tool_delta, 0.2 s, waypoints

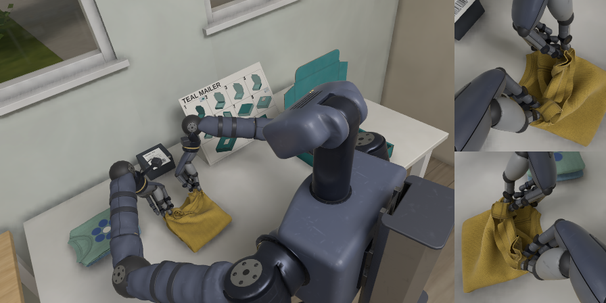R -226 808 796, 40 82 -41, -92 38 -13, 0, tips 15 40 125, 21 56 126, 2 53 126, -13 47 122, -28 49 109. L -311 815 715, 39 82 -41, 1 -45 -89, 0, tips 15 -38 124, 22 -51 126, 5 -51 125, -13 -47 121, -28 -49 109. Base. Camera 902, -9 63 77, 99 14 0

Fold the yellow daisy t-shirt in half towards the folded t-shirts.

R483516512505505501501t506545473i498474487m502486492r500501500l500501500 L486484508495504500500t506458476i496526487m501512493r500500500l500500500 B500500500
